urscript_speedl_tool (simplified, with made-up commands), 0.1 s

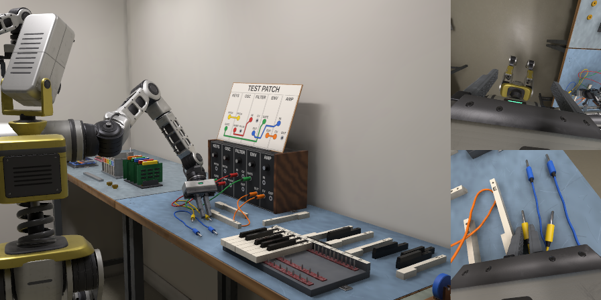R -66 479 1631, 25 77 -59, -92 0 -39, 12. L -675 32 1682, 0 100 0, 92 0 39, 110. Base. Camera 495, 0 16 99, 100 0 0

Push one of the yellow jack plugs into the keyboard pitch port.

right: speedl(in_tool([0.020, 0.002, -0.035, 0.02, 0.04, -0.04]), a=5)
right: rq_move(255)
left: speedl(in_tool([0.000, 0.000, 0.000, 0.00, 0.00, 0.00]), a=5)
left: rq_move(0)
set_base([0.000, 0.000, 0.00])
